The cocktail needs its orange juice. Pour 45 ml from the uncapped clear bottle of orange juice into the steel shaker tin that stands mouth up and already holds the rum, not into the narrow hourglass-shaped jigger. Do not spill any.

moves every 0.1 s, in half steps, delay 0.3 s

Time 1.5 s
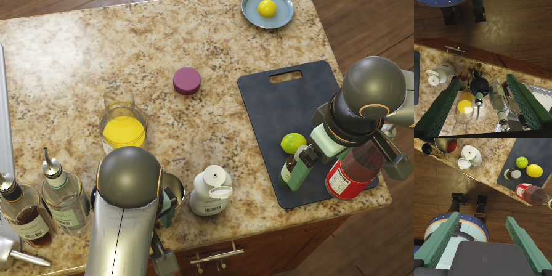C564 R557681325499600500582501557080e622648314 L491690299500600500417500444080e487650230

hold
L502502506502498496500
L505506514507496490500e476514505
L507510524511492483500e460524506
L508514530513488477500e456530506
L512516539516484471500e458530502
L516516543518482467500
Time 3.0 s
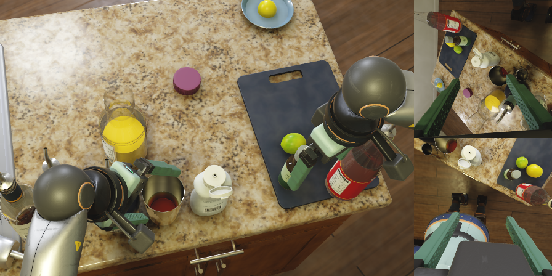C564 R556681325499600500582501557080e622648314 L499697319546582533451555432080e468664230

L512510545518480467500
L510508545518478469500
L508506542518476471500
L508508542516472471500
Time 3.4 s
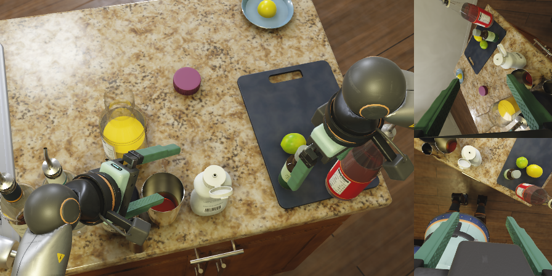C564 R557681324499600500582501557080e622648314 L501699329559563551477573436080e462671228

L506506540514472471500e488518495
L504506540512470471500
L500508540511468473500
L500506538509468474500
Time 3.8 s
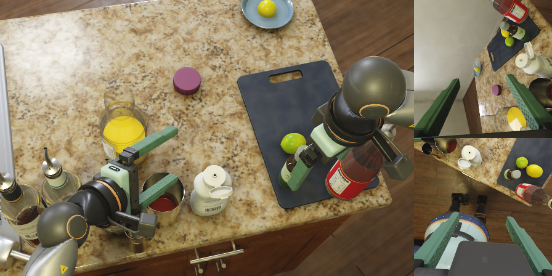C564 R556681324499600500582501557080e622648314 L503701339560542568507582443080e457678227

L500506534505468474500
L498508532503466474500
L496508532503466474500
L496508530503466476500
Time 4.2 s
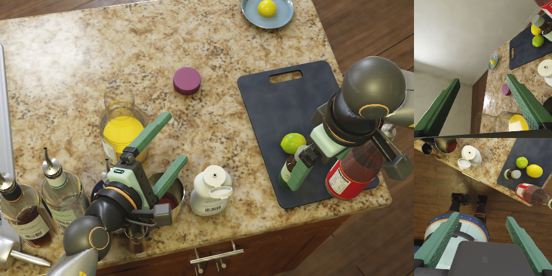C564 R556681324499600500582501557080e622648314 L504703347548526584537581454080e455680227

L493510526499466476500e517486529
L493508524499466474500e516488531
L493510522499466474500e520486535
L493510522497466474500e524484539
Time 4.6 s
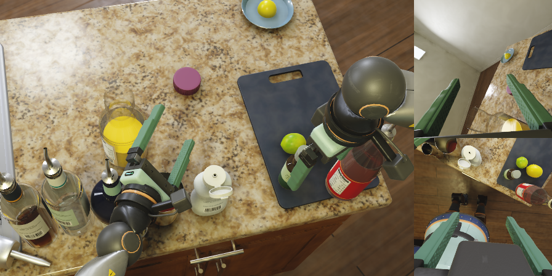C564 R556681325499600500582501557080e622648314 L503705354529517594562572468080e458678232

L491510522495466474500
L491510518497466474500
L489510515497466474500
L487512515495466474500
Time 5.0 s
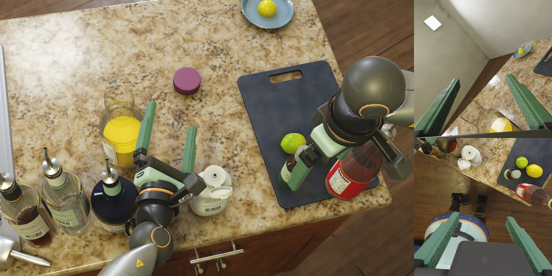C564 R557681324499600500582501557080e622648314 L502707359508516598581557485080e462675239

L487512513495466476500
L487514511493466476500
L485514511493466474500
L483514509491468474500
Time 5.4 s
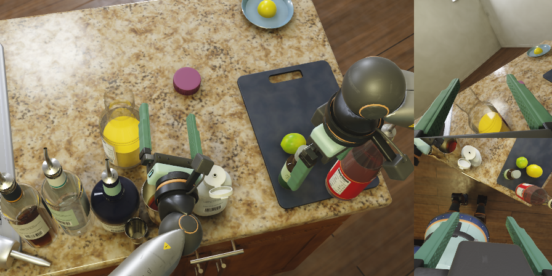C564 R556681324499600500582501557080e622648314 L499710362486520597592540505080e468672248

L482516505489468475500
L482514503489468475500
L480514503487468475500
L480514503485468475500
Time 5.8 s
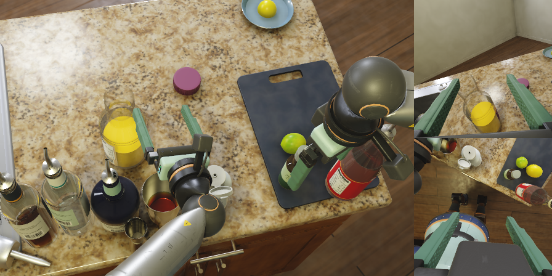C564 R557681325499600500582501557080e622648314 L496713364467530589594523527080e475671255

L480516501485470475500
L482516499483472475500
L480514499483474475500
L482512497485478477500
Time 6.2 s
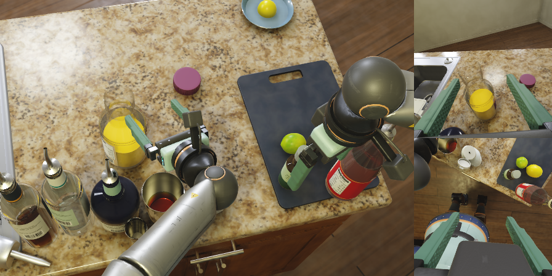C564 R557681324499600500582501557080e622648314 L492716365454547575587510548080e480671261

L486510497487482481500
L490506497491486485500
L494504500494492492500
hold
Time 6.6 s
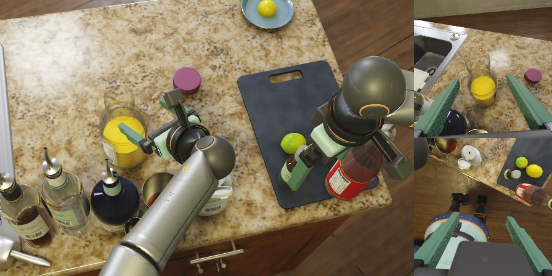C564 R557681325499600500582501557080e622648314 L488719364451563560578502562080e483673265

hold
L498500500500500500500
L490510507
L479524519
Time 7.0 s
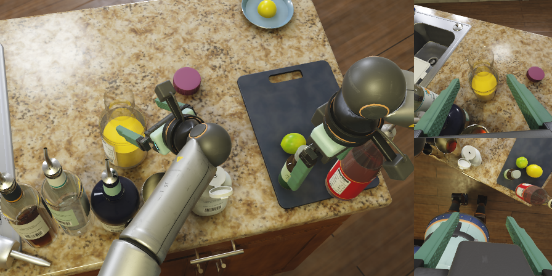C564 R556681325499600500582501557080e622648314 L487720364451568555575500566080e484674267

L470536528
L464544532
L464546536e503532522
L466546536e507532522
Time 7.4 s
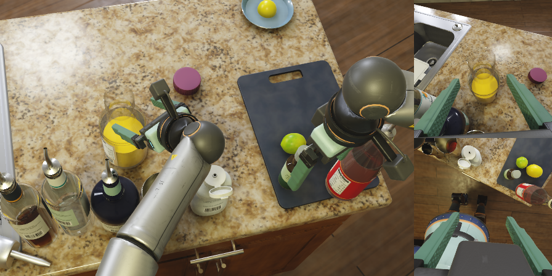C564 R557681324499600500582501557080e622648314 L484723367452568555575500566080e484676268

L470540532
L477534527
L481524519
L487516513
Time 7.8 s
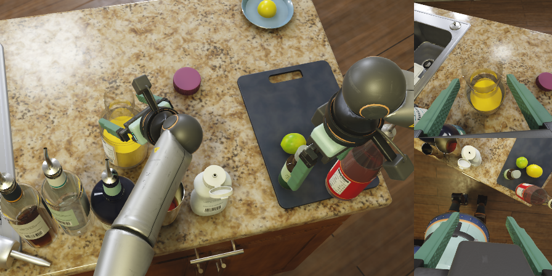C564 R557681325499600500582501557080e622648314 L476733375452568554575500566080e484684273

hold
hold
L500500500
L498500500500500500460
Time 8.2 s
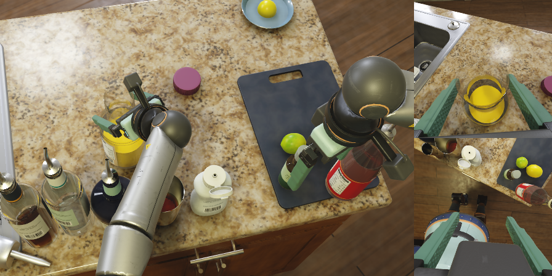C564 R557681325499600500582501557080e622648314 L473738379452568555575500566080e485689276

L500500500500500500460
L500500500500500500460
L500500500500500500460
L500500500500500500460
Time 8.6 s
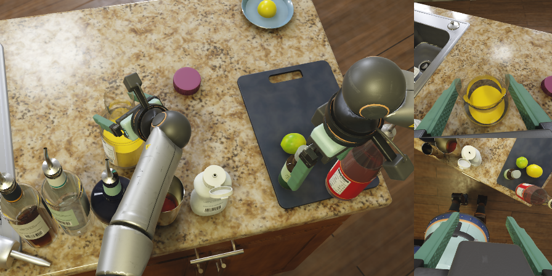C564 R557681324499600500582501557080e622648314 L473738379452568555575500566070e485690276

L498500498500500500490
L498500498500500500490
L498500498500500500490
hold
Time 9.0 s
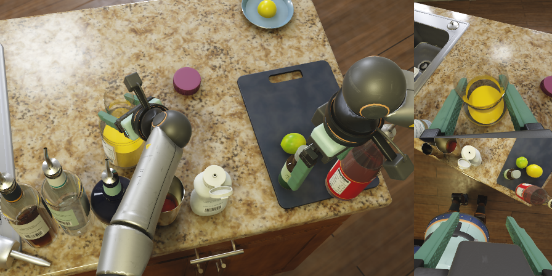C564 R557681325499600500582501557080e622648314 L473738379452568555575500566054e485690276

hold
hold
hold
L500488500
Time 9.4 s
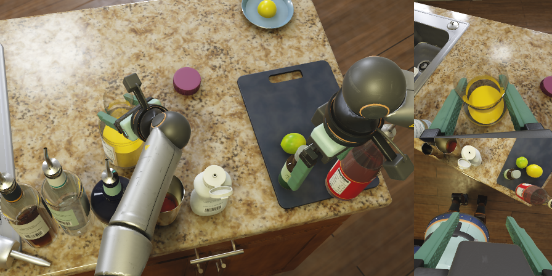C564 R557681325499600500582501557080e622648314 L473738379452568555575499566054e485689276

L502476498502498498500
L510458495508498492500
L519452489515496487500
L525456483519494481500
L529468481523492477500
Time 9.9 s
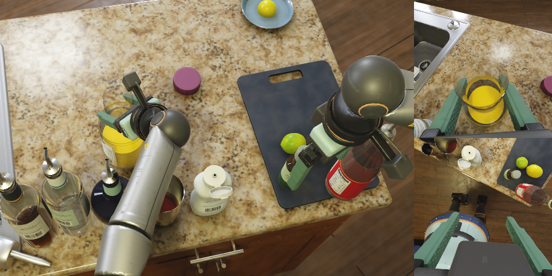C564 R556681325499600500582501557080e622648314 L473737379452569555575499567054e485689276

L533480480525492477500e472478464
L535488478525494477500e474482467
L535494478525494475500e472490468
L535496480525494473500e471498472
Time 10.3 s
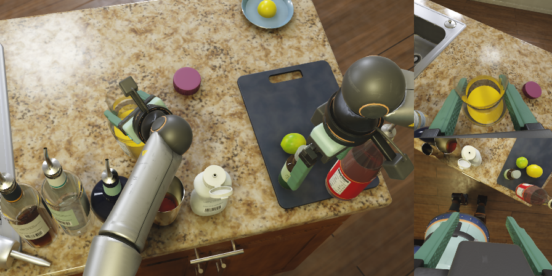C564 R556681325499600500582501557080e622648314 L478729376459567562570479568054e479684270

L537500480525494473500e473502475
L535502480525494475500
L533502480527494475500
L531502480527496475500
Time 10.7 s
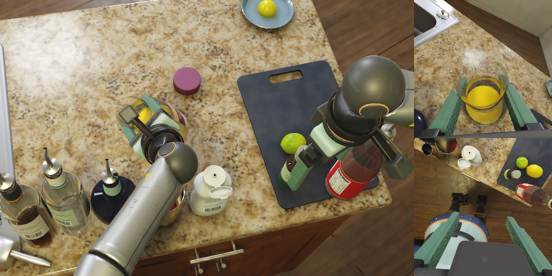C564 R556681325499600500582501557080e622648314 L485728371467560573561455565054e473682263

L531502480527498473500
L529502481527496475500
L527502481529496476500
L525502481529496476500
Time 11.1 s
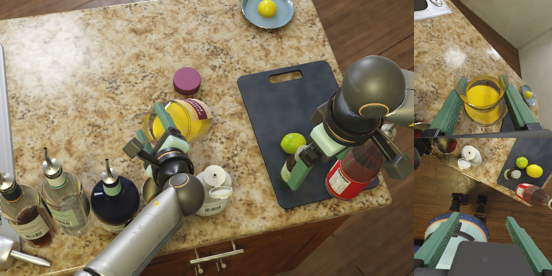C564 R556681325499600500582501557080e622648314 L492729367474550582549433556054e467685259

L521504483527498475500
L519502485525498479500e486538495
L515502487521498483500
L515500489519500487500
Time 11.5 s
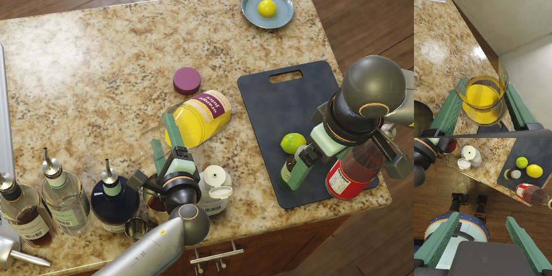C564 R556681325499600500582501557080e622648314 L498731363479537590534416542054e462694257

L508498492515500489500
L506496494510500493500
hold
L502496498504500496500
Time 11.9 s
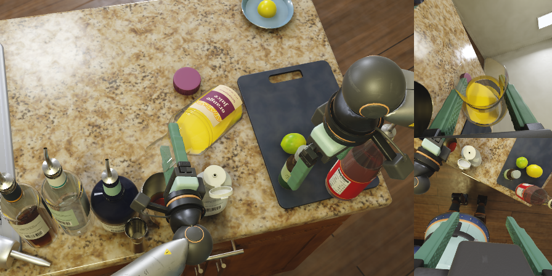C564 R557681325499600500582501557080e622648314 L501732360481526595523407530054e459701256

hold
hold
L502500498506498496500
L506504496
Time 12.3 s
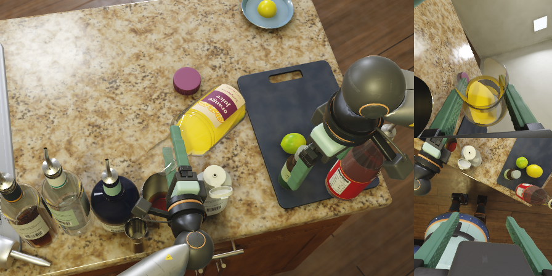C564 R556681325499600500582501557080e622648314 L502732359482524595521406528054e459702256

L510506497504498496500
L508506494
L508508494504498496500
L508508494
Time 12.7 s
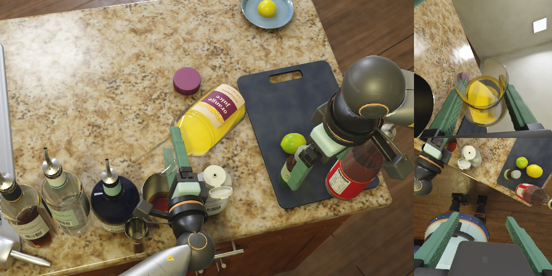C564 R556681325499600500582501557080e622648314 L502733359481524595520406527054e459704257

L508504496506498496500
L506502498
L502498498506500496500
hold
